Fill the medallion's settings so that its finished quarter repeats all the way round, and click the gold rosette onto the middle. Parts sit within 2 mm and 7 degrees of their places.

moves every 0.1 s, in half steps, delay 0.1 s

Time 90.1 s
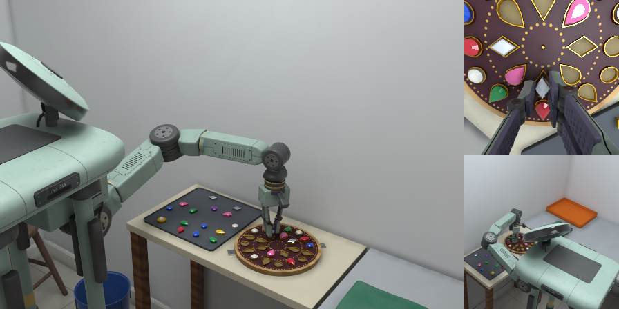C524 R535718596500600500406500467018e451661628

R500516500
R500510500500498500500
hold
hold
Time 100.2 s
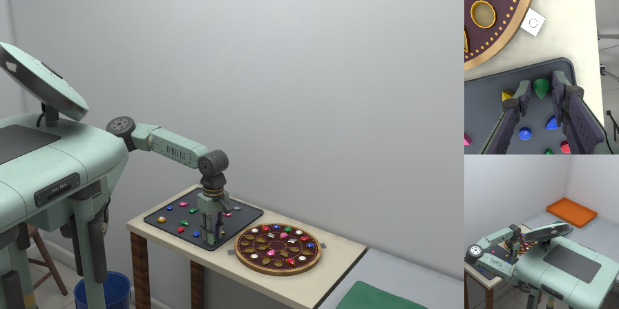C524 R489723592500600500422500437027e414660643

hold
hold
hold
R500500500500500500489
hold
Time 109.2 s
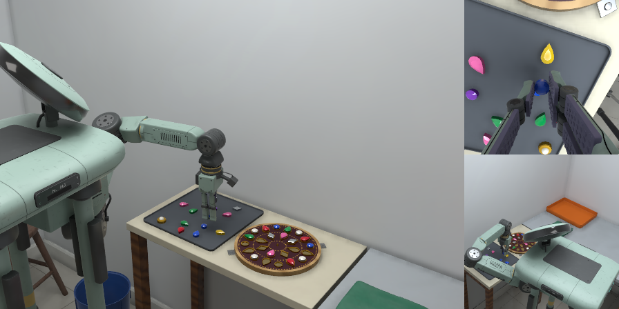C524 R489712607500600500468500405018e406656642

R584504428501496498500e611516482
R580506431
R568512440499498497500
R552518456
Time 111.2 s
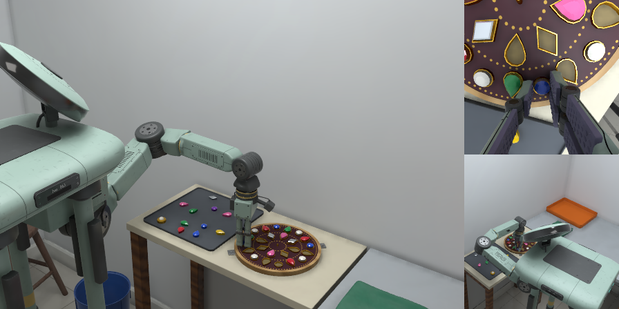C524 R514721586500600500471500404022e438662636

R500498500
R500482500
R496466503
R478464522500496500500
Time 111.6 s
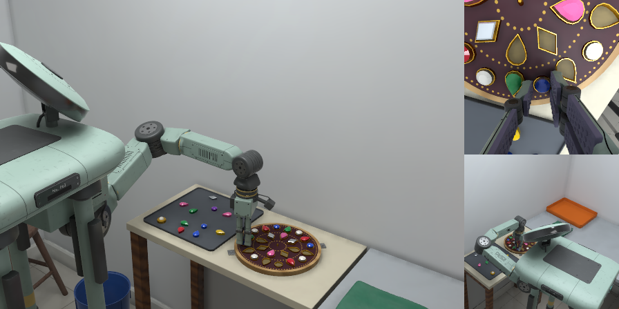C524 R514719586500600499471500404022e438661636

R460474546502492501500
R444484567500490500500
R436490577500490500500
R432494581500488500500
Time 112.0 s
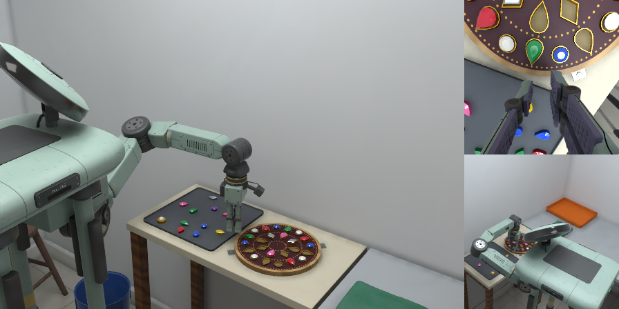C524 R506714594500600500476500403022e427658639

R432496581502488501500
R431496583500488500500
R432498581499488502500
R431500583499488502500
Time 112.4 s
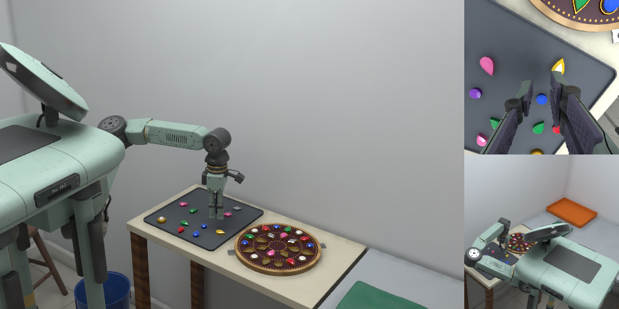C524 R490713614501600500485500401022e407659643

R432502581501488503500
R429502582502488501500
R433504579502488501500
R433506579500488500500e427522491
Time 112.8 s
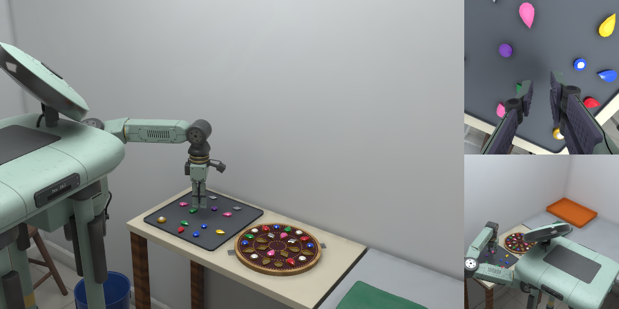C524 R477713629501600500493500400022e388662643

R432510581500488500500e432524490
R440514570502490501500
R455518551501492503500
R477520528
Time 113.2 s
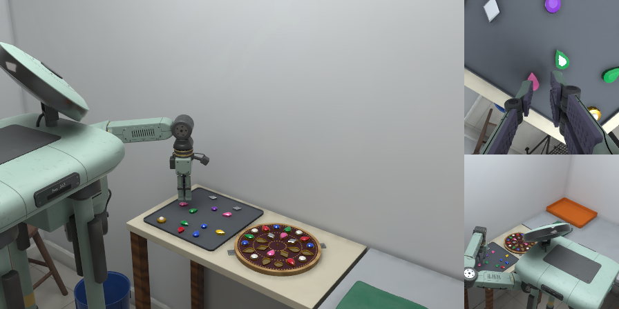C524 R462715646501600500502500400022e373667641

R494520510
R500514500
hold
hold
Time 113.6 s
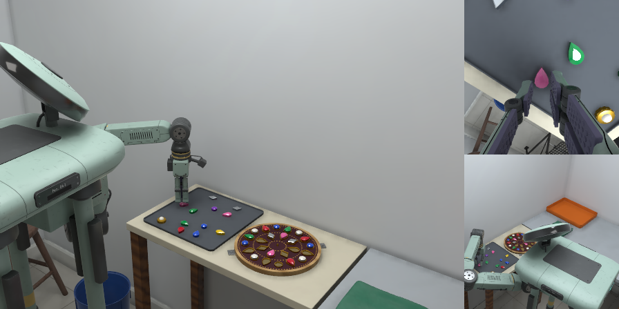C524 R460719649500600500503500400022e371669641

hold
R500500500500500500503
hold
R500506500
R503520499
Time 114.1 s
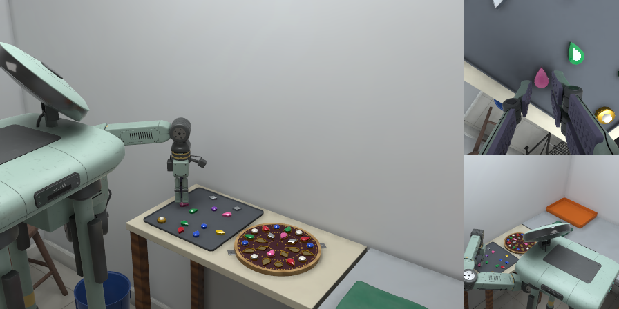C524 R460719649500600500503500400025e371669641

R503526499
R500522500
R500514500
R500506500
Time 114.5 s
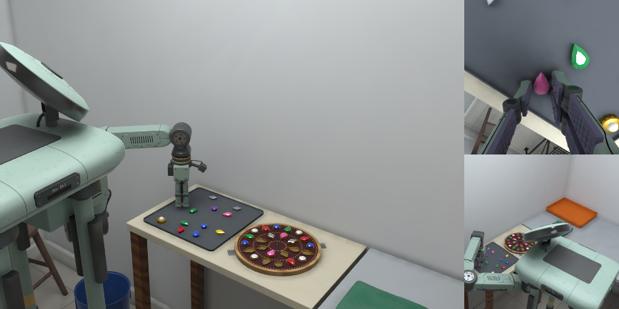C524 R460723648500600500503500400025e371671641

hold
hold
R500500500501502498491
hold
R500500500500500500500
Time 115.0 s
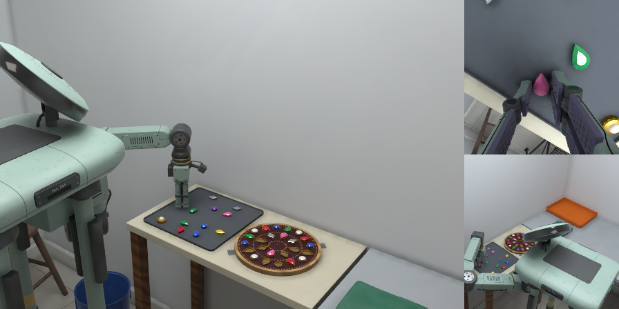C524 R460724648500600500502500400025e370671641

hold
hold
hold
R500490500
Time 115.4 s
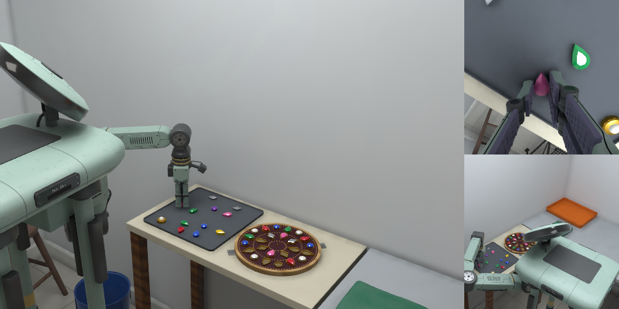C524 R460724648500600500502500400019e370671641

R500472500
R513460489500502500500
R536464469500508500500
R559472448500512500500
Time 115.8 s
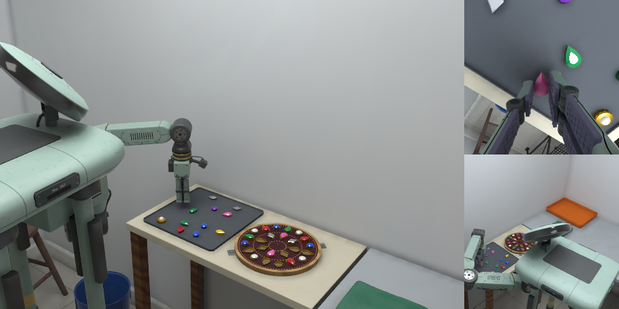C524 R462718647500600500501500400019e371669641

R574480434500516500500
R583484425500518500500
R583490425500516500500
R586492425500516500500
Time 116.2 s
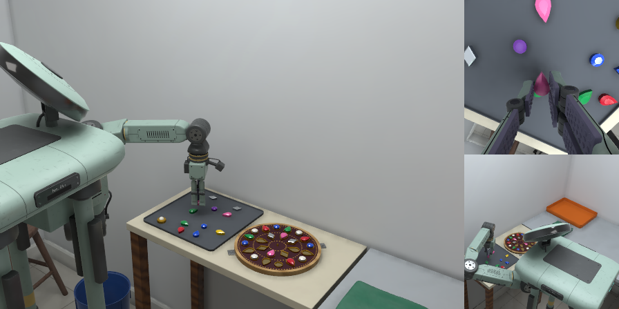C524 R478714633500600500489500401019e386664644

R585494426500516500500
R585494426498518499500
R586496425498518499500
R583498425499516497500
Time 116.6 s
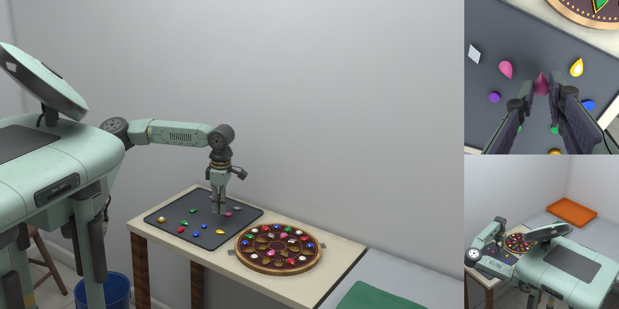C524 R496712617499600500477500403019e408661644

R584498424501518498500e604504478
R586502425500518500500e603506473
R586506425498516499500
R578508431499516497500
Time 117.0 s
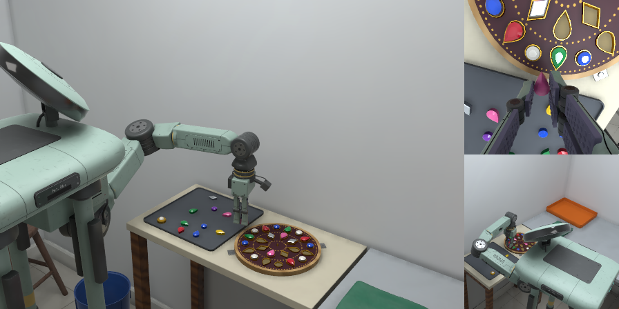C524 R512712603499600500466500406019e430661639

R564514444501514498500
R544520463501510498500
R520524484
R503518499
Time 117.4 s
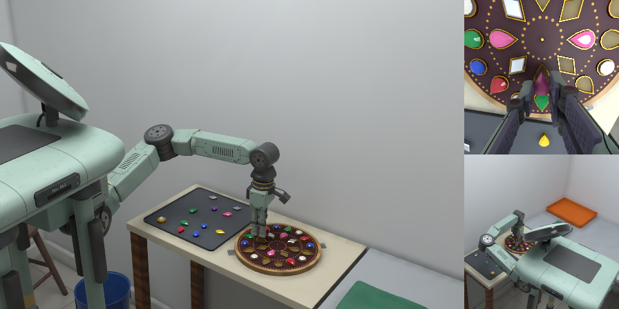C524 R526716590499600500457500410019e446662632

R497508501
hold
hold
hold
R500510500
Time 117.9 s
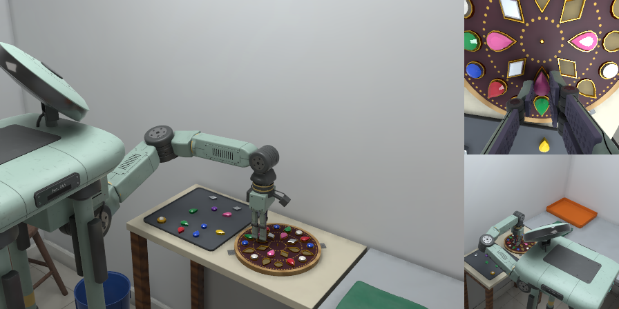C524 R526718590500600500457500410019e446663632

R500518500
R500518500
R500514500
hold
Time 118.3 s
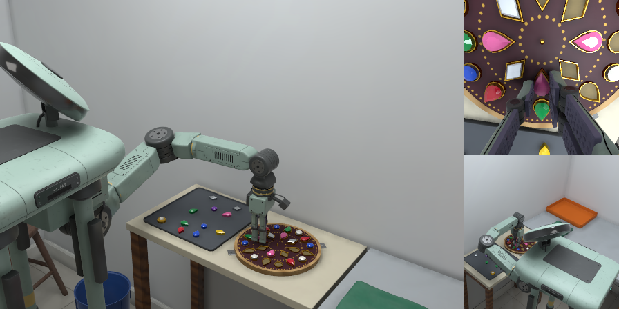C524 R526721590500600500457500410019e446664633

hold
hold
R500500500500502500508
hold
hold
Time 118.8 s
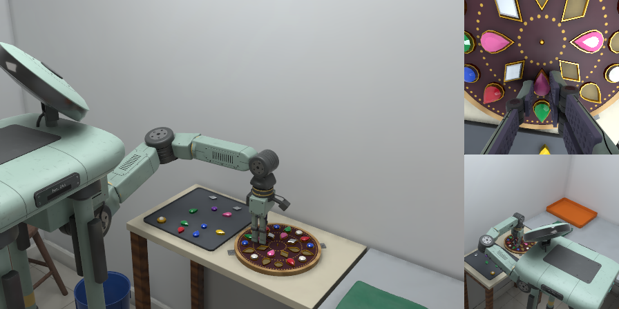C524 R526721591500600500456500410022e446665633

hold
R500490500
R500472500
R492462514500494500500
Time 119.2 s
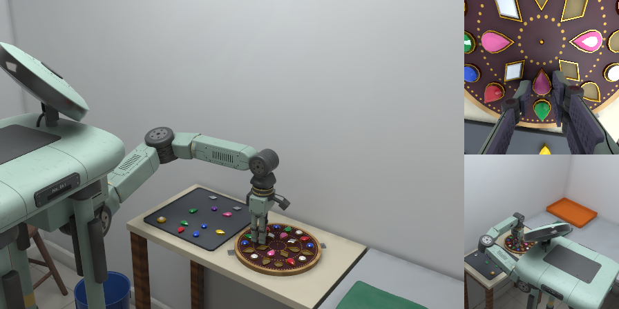C524 R526720590500600500456500410027e446665633

R476466539500484500500
R461476565500474500500
R450484584500470500500
R446494589499468502500
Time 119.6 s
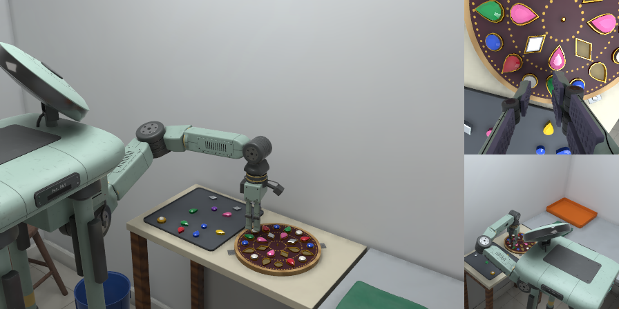C524 R520713600501600500468501405027e439661635

R443498594499466502500
R445502590500468500500
R445504593500468500500
R449510586500468500500
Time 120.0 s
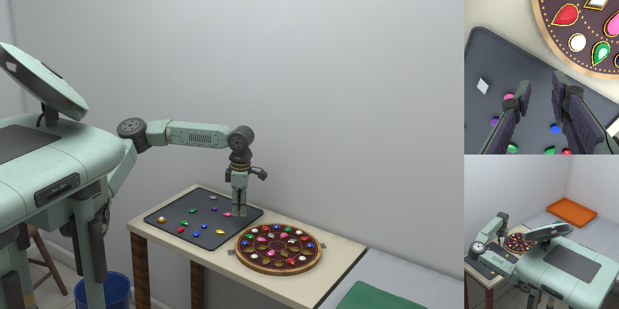C524 R508713620501600500492500400027e423660641

R460518567500474500500
R473524544502482501500
R488524521
R498518503
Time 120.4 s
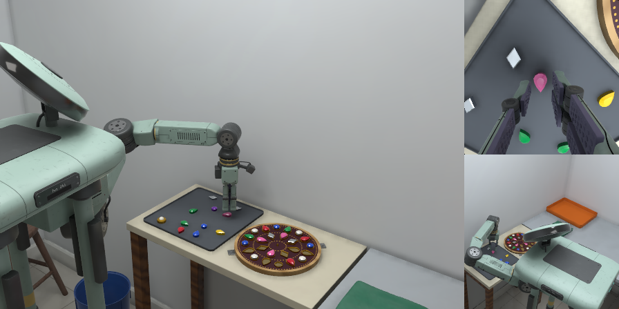C524 R500717632501600500509500400027e411662644

hold
hold
R500500500
hold
R500508500
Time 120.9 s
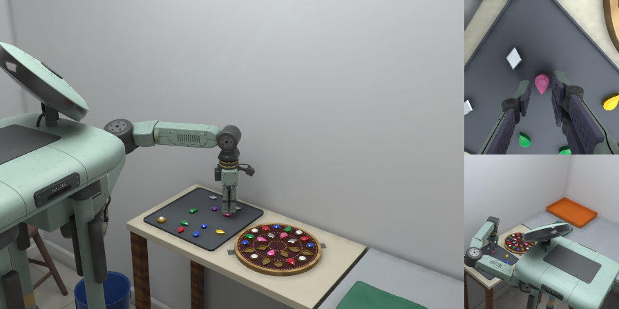C524 R500719632500600500509500400027e411663644

R498520499
R498526499
R500524500
R500516500
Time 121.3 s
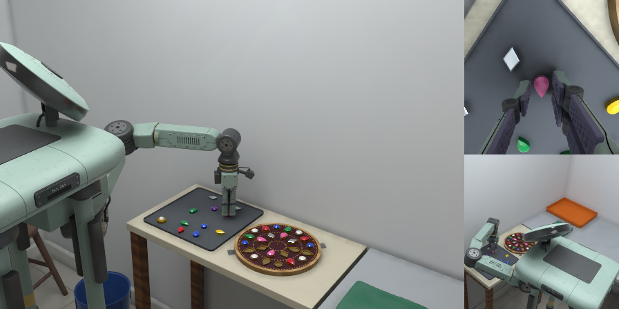C524 R500721632500600500509500400027e411664644

hold
R500500500
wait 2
R500500500500500500489
hold
